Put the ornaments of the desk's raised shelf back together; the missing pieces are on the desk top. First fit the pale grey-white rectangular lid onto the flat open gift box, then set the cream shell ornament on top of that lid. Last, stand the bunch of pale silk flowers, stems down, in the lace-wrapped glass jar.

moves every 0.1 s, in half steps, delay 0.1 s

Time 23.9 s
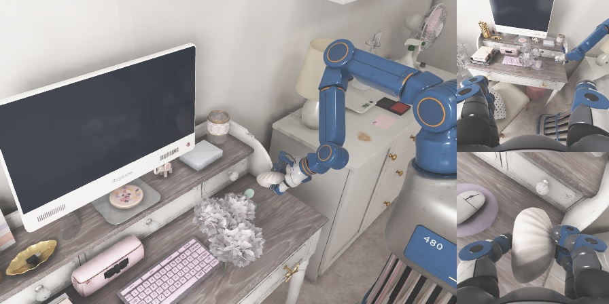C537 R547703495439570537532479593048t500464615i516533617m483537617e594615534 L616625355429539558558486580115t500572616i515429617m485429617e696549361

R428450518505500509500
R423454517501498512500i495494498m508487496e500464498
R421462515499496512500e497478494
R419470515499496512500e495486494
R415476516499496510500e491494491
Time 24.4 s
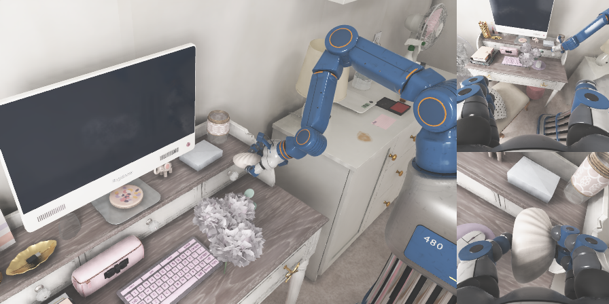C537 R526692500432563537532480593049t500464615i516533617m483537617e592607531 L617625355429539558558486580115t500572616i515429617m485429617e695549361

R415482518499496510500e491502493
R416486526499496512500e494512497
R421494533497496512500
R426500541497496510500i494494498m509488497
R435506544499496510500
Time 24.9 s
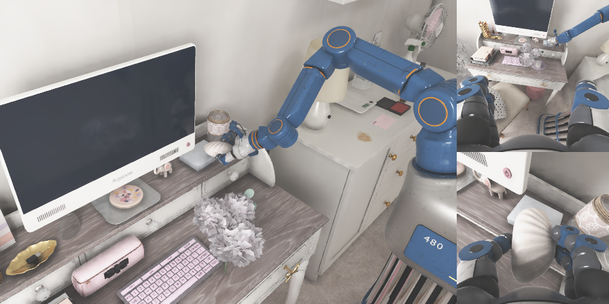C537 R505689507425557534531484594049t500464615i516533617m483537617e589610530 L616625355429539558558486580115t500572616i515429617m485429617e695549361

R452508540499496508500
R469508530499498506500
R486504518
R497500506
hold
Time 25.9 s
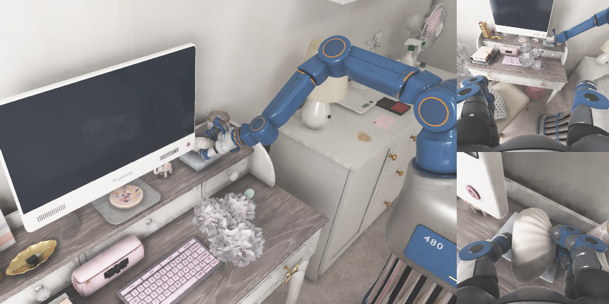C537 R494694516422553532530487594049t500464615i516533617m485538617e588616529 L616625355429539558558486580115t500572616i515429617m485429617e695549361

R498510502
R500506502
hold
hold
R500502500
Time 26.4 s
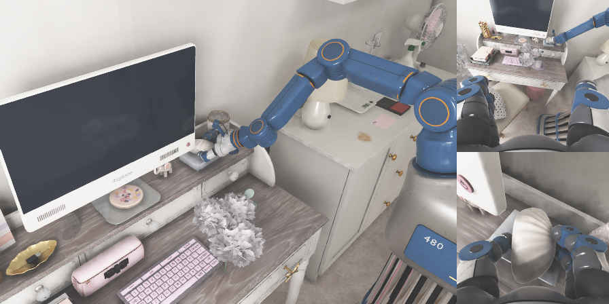C537 R494696516422553532530487594049t500464615i516534617m485538617e588618529 L617625355429539558558486580115t500572616i515429617m485429617e695549361

hold
Rt500508498i498495499m502490498
R500502500t500503500i498498500m502496500 L500498500504498504500
R500504502t500499500i500501500m500501500 L500500500509496507500
R500502502t500499500 L502500500513496511500
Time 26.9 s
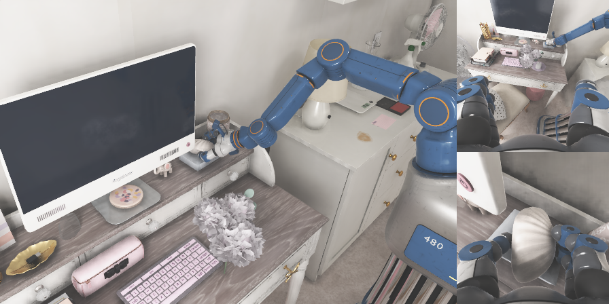C537 R494696516422553532530487594051t500463616i517534617m486539618e588618529 L617625355427534559557484580115t500572616i515429617m485429617e695549360

R500500502t500498500i499502500m500502500 L500500502517496512500
R500498502t500498500i499503500m500502500e502504504 L500500502517494512500
R500494500t500494500i499508500m500506500e505500506 L500500500515494512500
R510482497t500487500i499515500m499511500 L502500500513496511500
R519468492502500500500t500481499i499517500m499515500 L502500500509498507500
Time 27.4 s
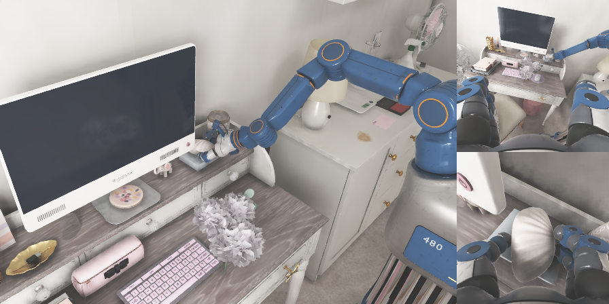C537 R495693516422553533530486594068t500454616i516544617m485546618e589617530 L617625355421517559556479580115t500572616i515429617m485429617e694554355

R530466480505498493500t500481500i499519500m499518500 L502500500504498504500
R539466469510496485500t500483500i499517500m500518500
R546472461518496478500i500513500m500512499
R547478454521496473500m500506499e480448470
R545478451523494471500e478452464
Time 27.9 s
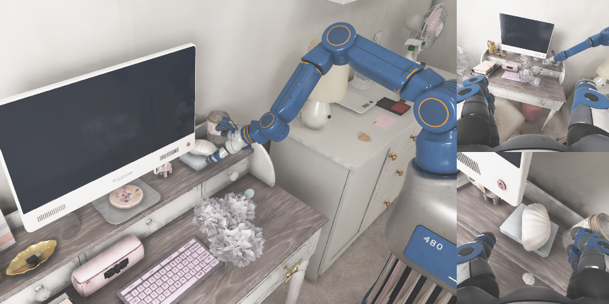C537 R506686507429560537524471593106t500435616i515563618m485564618e587602526 L617625355421516559555478580115t500572616i515429617m485429617e694554355

R541474451523494471500e475450457
R535468450523494471500e474450451 L500500500
R526460449525494469500e476454448
R514452448525496469500e476460444
R506448449523496471500e478464446
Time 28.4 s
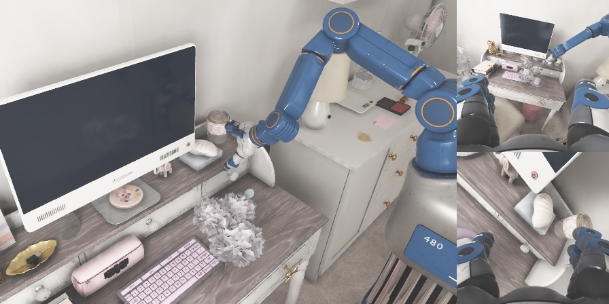C537 R514676493445568548507447584108t500434616i516564618m485565617e581589513 L617625355421516559555478580115t500572616i515429617m485429617e694554354

R501446452523494471500e480470446
R497446454523494471500e480478446
R496452450523496471500e476490444
R497460442523496471500e471502441
R497472436523494471500e467516437
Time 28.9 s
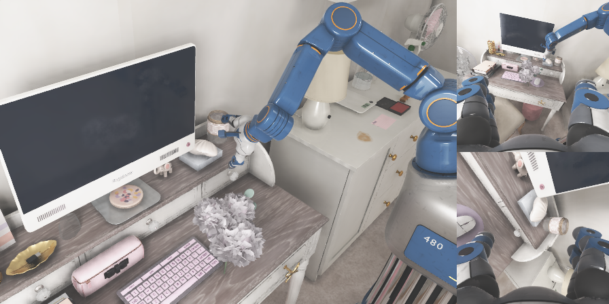C537 R513662477463569562483430569108t500434616i516564618m485565617e574585498 L617625355421516559555478580115t500572616i515429617m485429617e694554354

R498484434519494474500
R501492437506496483500
R502498445491496495500
R503502453477496507500
R503506457467498512500
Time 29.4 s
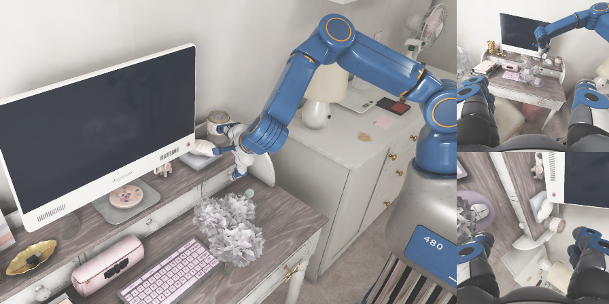C537 R513661461465575556475435572108t500434616i516564618m485565617e570587489 L617625355421516559555478580115t500572616i515429617m485429617e694554354

R504508461465498512500
R503510459465498512500e509500529
R503510459465498512500
R501512460465498514500
R503514459465498514500
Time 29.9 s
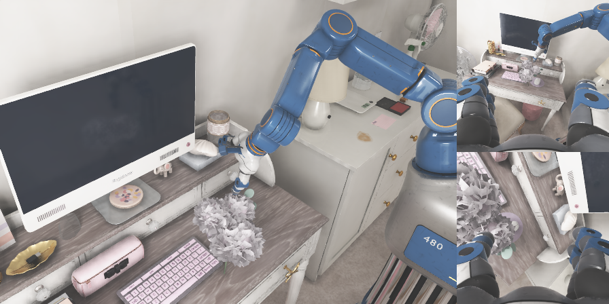C537 R513664449454584528481459589108t500434616i516564618m485565617e572587496 L617625355421516559555478580115t500572616i515429617m485429617e694554354

R503514459465496512500
R504516461465496512500
R504518461465498512500e504526532
R504518463465498512500
R504516465467498512500
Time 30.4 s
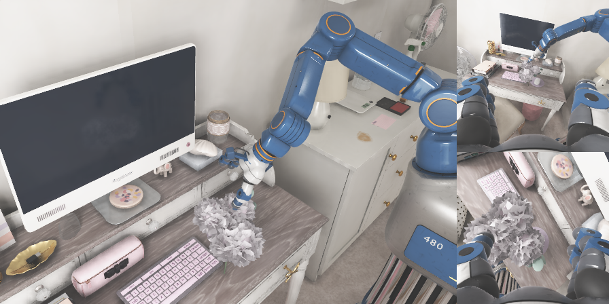C537 R514668440445583502482485597108t500434616i516564618m485565617e574592503 L617625355421516559555478580115t500572616i515429617m485429617e694554354

R505512469473498511500
R503510477479498508500
R501506488489498505500
hold
hold
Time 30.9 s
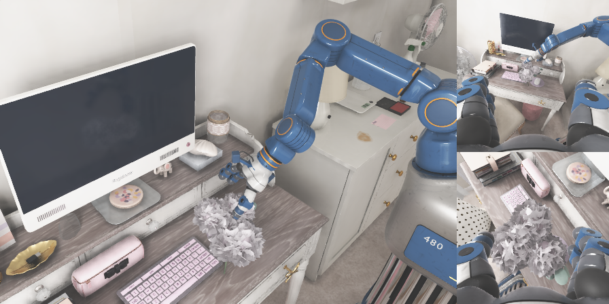C537 R515671434439579488481500598108t500434616i516564618m485565617e574597507 L617625355421516559555478580115t500572616i515429617m485429617e694554354

hold
R490516497m500499500
R475534495t500504501i500497501m500497501
R465546494t500502500i500498500m500498500e482548486
R461550492t500503501m500498501e482554484
R463552492t500507501i500494501m500494501
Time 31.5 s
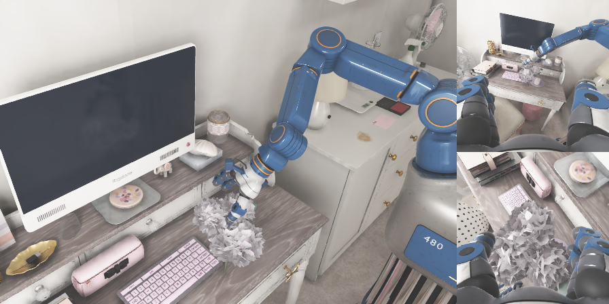C537 R508680433440579489481499598103t500436616i516562618m485563618e570606504 L617625355421516559555478580115t500572616i515429617m485429617e694554354

R465550494t500501500i499500500m500499500
R469540495t500504501i500497501m500496501
R477530495t500497499i500502499m500502499
R488516497i500501499
Rm500502499
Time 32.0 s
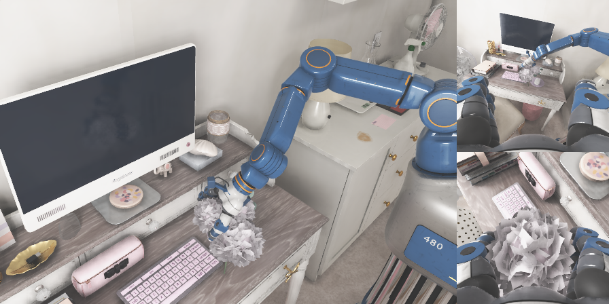C537 R500691431439579489481499598100t500438617i515561618m485561618e567614499 L617625355421516559555478580115t500572616i515429617m485429617e694554354

hold
hold
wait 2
Rt500505500i500494500m500495500
Rt500511500i500489500m500489500
Rt500511500i500488500m500488500
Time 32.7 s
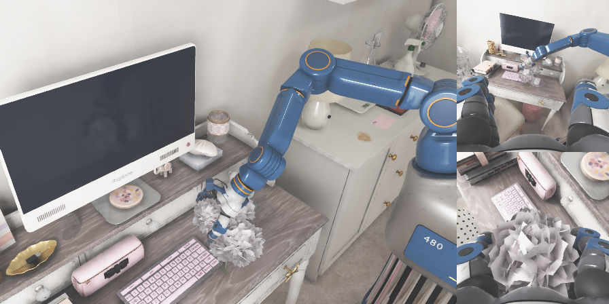C537 R500690431439579489481499598094t500441616i515557617m485558618e567614499 L617625355421516559555478580115t500572616i515429617m485429617e694554354

Rt500511500i500488500m500488500
Rt500511500i500488500m500488500
Rt500499500i500499500m500500499
Rt500501500i500501500m500499500
Rt500504500i500501500m500498500
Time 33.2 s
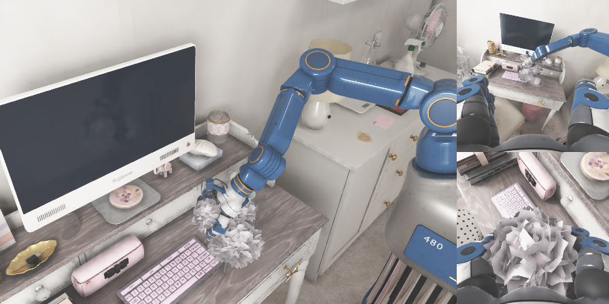C537 R500690431439579489481499598078t500448616i515548617m485550617e567614499 L617625355421516559555478580115t500572616i515429617m485429617e694554354

Rt500506500i500499500
Rt500507500i500497500m500495500
Ri500496500m500494500
Rt500506500i500496500
Rm500494500
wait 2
R500494500
R500488500
R500478500
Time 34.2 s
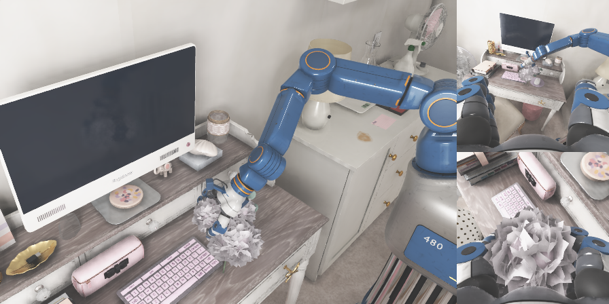C537 R500690431439579489481499598073t500450616i515545617m485547617e567614499 L617625355421516559555478580115t500572616i515429617m485429617e694554354

R500468502t500507499i500497500m500494500
R500460504e505478507
R501458506
R501462510
R501470510
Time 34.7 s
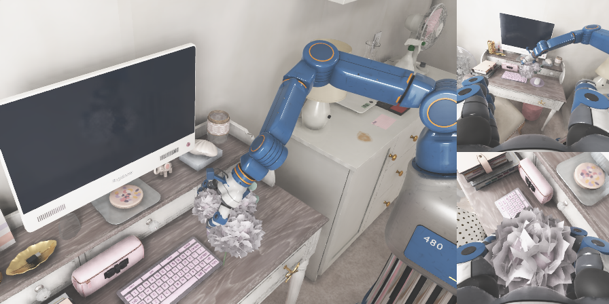C537 R500680432439579488481499598071t500452616i515544617m485547617e569607501 L617625355421516559555478580115t500572616i515429617m485429617e694554354

R501484506
hold
R500498500
hold
hold
Rt500507500i501497500m500493500
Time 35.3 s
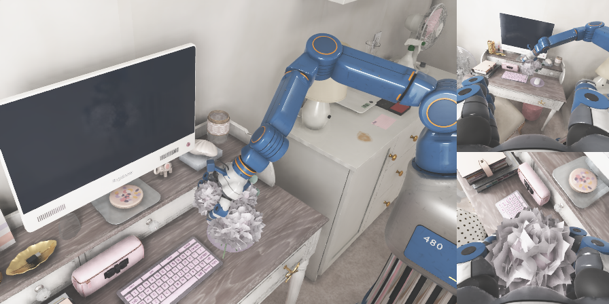C537 R500677433439579489481499598069t500453616i515543617m485546617e569605501 L617625355421516559555478580115t500572616i515429617m485429617e694554354

R501494506500502500500
R502486516500504500500
R503476530500506500500
R505466540500510500500
R504458550500512502500e521466526
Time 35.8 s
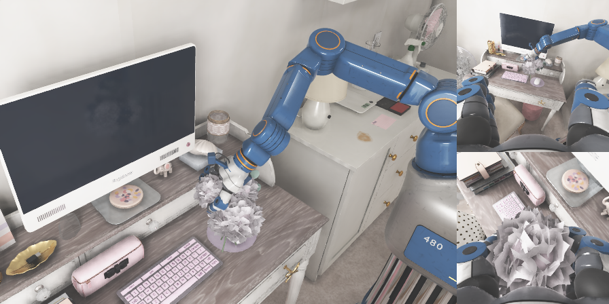C537 R501672439439578492486499599067t500454616i515542617m484545617e572600505 L617625355421516559555478580115t500572616i515429617m485429617e694554354

R505452558500514502500e528462531
R505448566500516500500e532456531
R506446570502516502500e536452530
R506446570502516502500
R506448572500516502500
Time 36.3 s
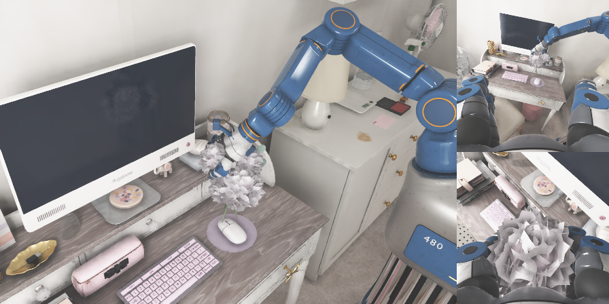C537 R502658457437577502500498600066t500455616i516542617m484544617e581587513 L617625355421516559555478580115t500572616i515429617m485429617e694554354

R506450572500516502500i500497500m502494500
R506452574502518502500e542458519
R505454576502518502500e542462517
R505456578502518502500t500506499i499497499m501493499e542462515
R505458578500518502500e542464513
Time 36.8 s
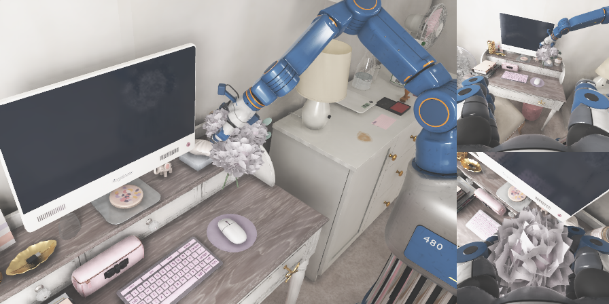C537 R504645478436576513517497599065t500455616i516540617m485543617e593575518 L617625355421516559555478580115t500572616i515429617m485429617e694554354

R505460578500518502500e540468512
R505464580502518502500e537472510
R505466582502518502500e535476508
R504470584500518504500e533480508
R504474584500520504500e529484509
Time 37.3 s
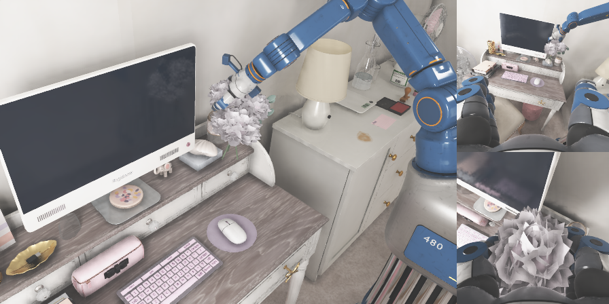C537 R506634503438574526536498593063t500456615i515540617m485542617e604568521 L617625355421516559555478580115t500572616i515429617m485429617e694554354

R504478586500520502500t500506500i500497500m501495500e525490509
R506480586500518502500e523494509
R504482588502518504500e521496512
R504484588502518504500e517500510
R504484586500520502500e513502511
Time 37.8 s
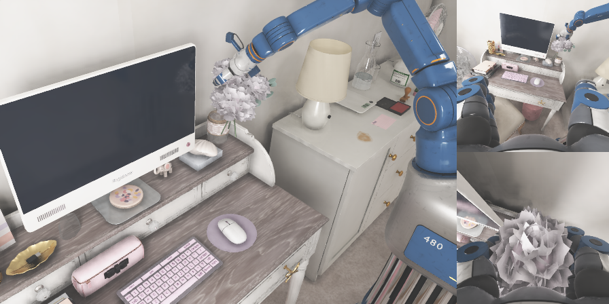C537 R507630525441572536550498587061t500457616i515539617m485542617e610566524 L617625355421516559555478580115t500572616i515429617m485429617e694554354

R504484586500520502500e509506511
R498488585502518502500t500506499i499496500m501494500
R487492582502514504500
R476498571500510502500
R473504559
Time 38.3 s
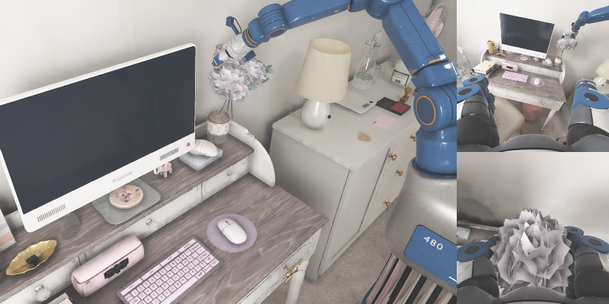C537 R505627547446571545563499578060t500457616i515539617m485541617e609571527 L617625355421516559555478580115t500572616i515429617m485429617e694554354

R473506541
R475506529
R482504518
hold
hold
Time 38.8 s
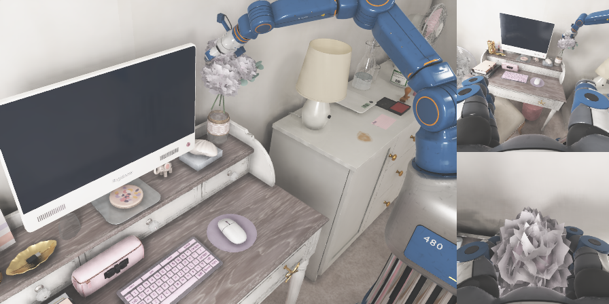C537 R499629555446571545563499578059t500458615i515538617m485540617e605577529 L617625355421516559555478580115t500572616i515429617m485429617e694554354

hold
Rt500506499i500496499m502495499
R500502500
R502508496
R503514490
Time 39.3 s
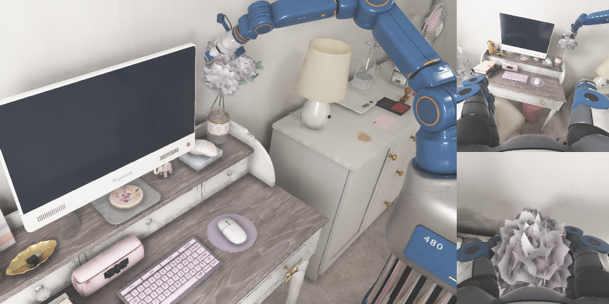C537 R499630554446571545563499578058t500458615i515538617m486539617e605577529 L617625355421516559555478580115t500572616i515429617m485429617e694554354

R503518492
R502522496
R502524500m500496501e499516510
R502524500e499516510
R500524502
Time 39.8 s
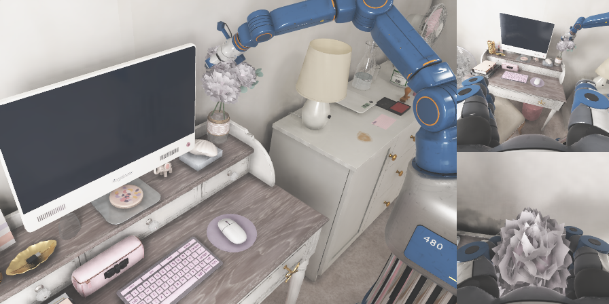C537 R500636553446571545563499578057t500459615i515538617m485539618e605580530 L617625355421516559555478580115t500572616i515429617m485429617e694554354

R500520500
R500512500
hold
Rt500506500i500496500m500495499
hold
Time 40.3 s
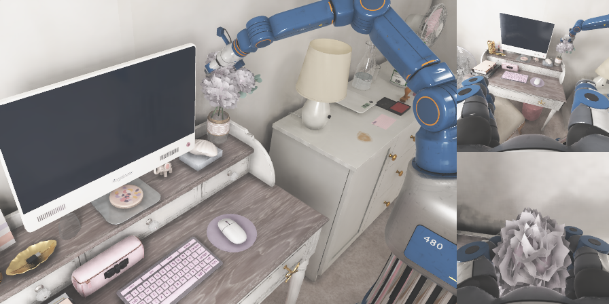C537 R500639553446571545563499578056t500459615i515537617m485539618e604581531 L617625355421516559555478580115t500572616i515429617m485429617e694554354

hold
hold
R498516504498500500500
R497534508496500498500t500504499m501497499
R495542511494500497500
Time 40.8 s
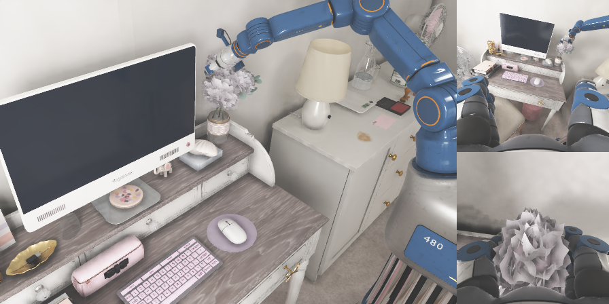C537 R499644554446572544563500578056t500459616i515537617m485538617e603584532 L617625355421516559555478580115t500572616i515429617m485429617e694554354

R493544511493500495500
R495544511493500495500i500497499m500497500
R495544509494500497500
R495540511496500496500
R495532509496500496500
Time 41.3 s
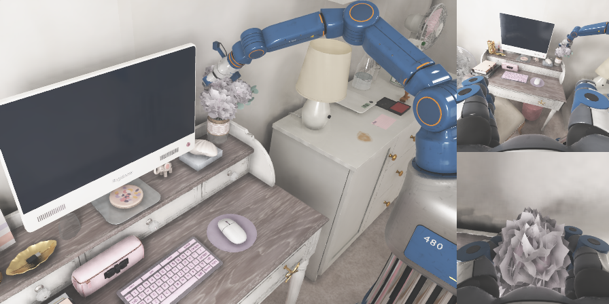C537 R497655557449577540563501578055t500460616i516537617m485538617e600592533 L617625355421516559555478580115t500572616i515429617m485429617e694554354

R498518504
hold
hold
hold
Rt500502500i500498500m500498500
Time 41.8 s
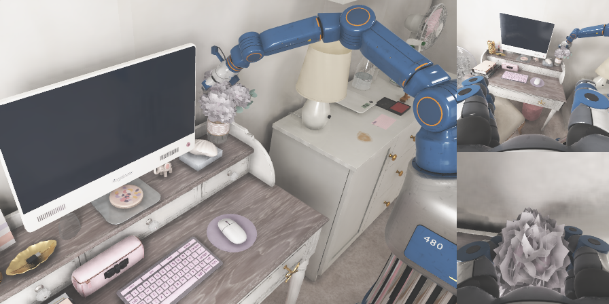C537 R497657557450577539563502578056t500459616i516537617m485538617e599594533 L617625355421516559555478580115t500572616i515429617m485429617e694554354

Rt500501500i500499500m500499500
Rt500499500i500501500m500501500
Rt500499500i500501500
Rt500498500i500502500m500502500
Rt500497500i500503500m500503500
Rt500494500i500507500m500507500
Rt500487500i500512500m500512500
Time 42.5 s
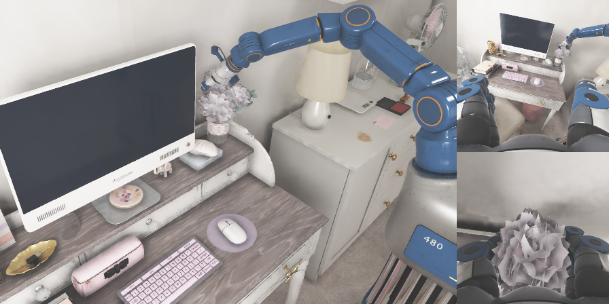C537 R497657557450577539563502578062t500456616i516540617m485541617e599594533 L617625355421516559555478580115t500572616i515429617m485429617e694554354

Rt500484500i500517500m500516500
Rt500485500i500517500m500516500
hold
hold
hold
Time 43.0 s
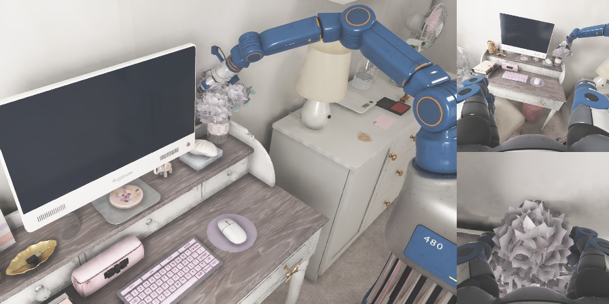C537 R497657557450577539563502578098t500439616i516559617m485559618e599594533 L617625355421516559555478580115t500572616i515429617m485429617e694554354

hold
R502498500
R509484493
R520468484
R535450476e534452502
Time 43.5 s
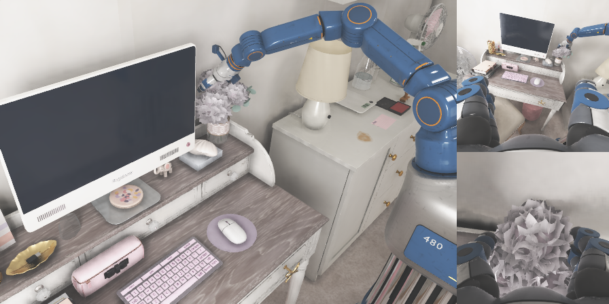C537 R499654556450577539563502578099t500438616i516560617m485560618e601590533 L617625355421516559555478580115t500572616i515429617m485429617e694554354

R545442467e542442499 L502500500
R552446458e545434491
R555454453e547432485
R550468458e539444486
R540478463e528456485
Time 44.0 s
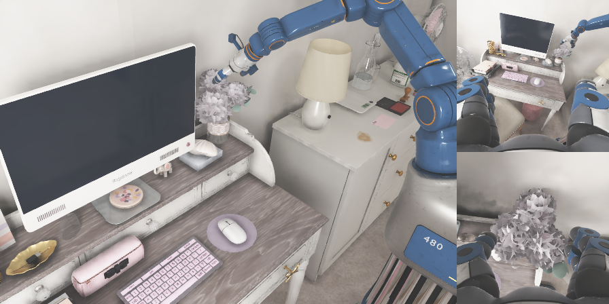C537 R514640543450577539563502578100t500438616i516560617m485560618e613573531 L617625355421516559555478580115t500572616i515429617m485429617e694554354

R534484466e517438458
R536484466e506404411
R544480463e501394383
R537482470e501426405
R519492486
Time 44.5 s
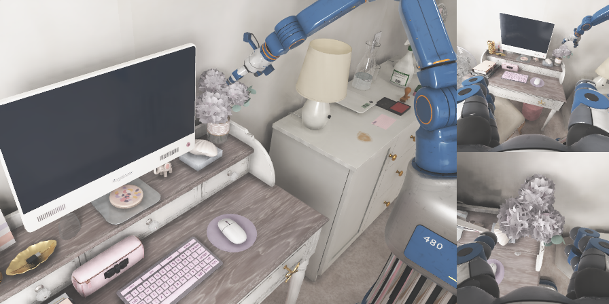C537 R524635534450577539563502578100t500438616i516560617m485560617e615551509 L617625355421516559555478580115t500572616i515429617m485429617e694554354

hold
R499502506
hold
hold
hold
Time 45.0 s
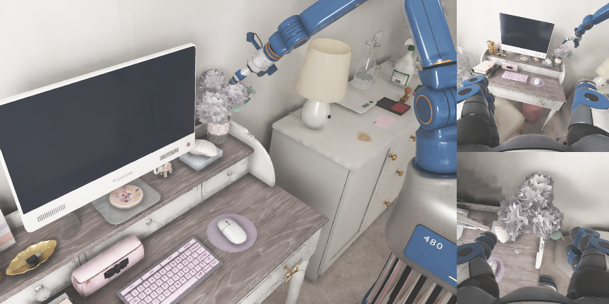C537 R524636534450577539563502578100t500438616i516560617m485560617e615551508 L617625355421516559555478580115t500572616i515429617m485429617e694554354

R500498498
R500498500
hold
hold
hold
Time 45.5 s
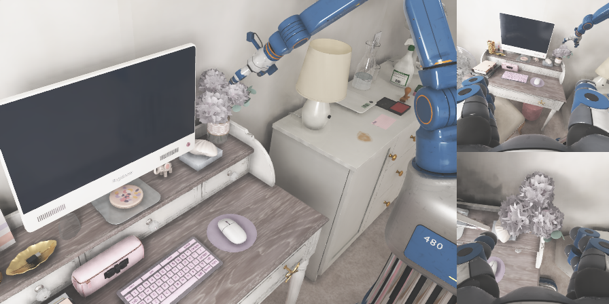C537 R524635534450577539563502578100t500438616i516560617m485560617e615551508 L617625355421516559555478580115t500572616i515429617m485429617e694554354

hold
hold
hold
hold
hold
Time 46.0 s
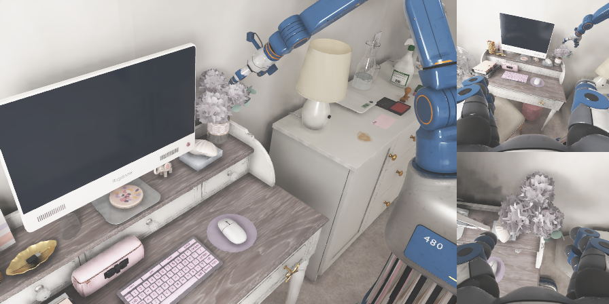C537 R524635534450577539563502578100t500438616i516560617m485560617e615551508 L617625355421516559555478580115t500572616i515429617m485429617e694554354

hold
hold
hold
hold
hold
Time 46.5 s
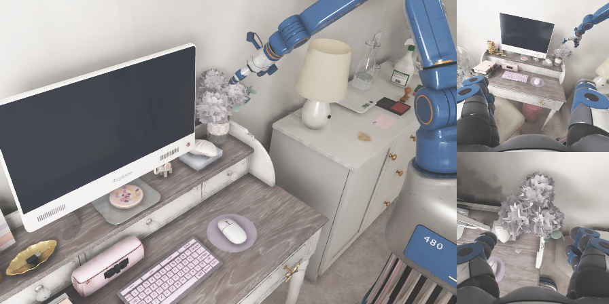C537 R524635534450577539563502578100t500438616i516560617m485560617e615551508 L617625355421516559555478580115t500572616i515429617m485429617e694554354

done
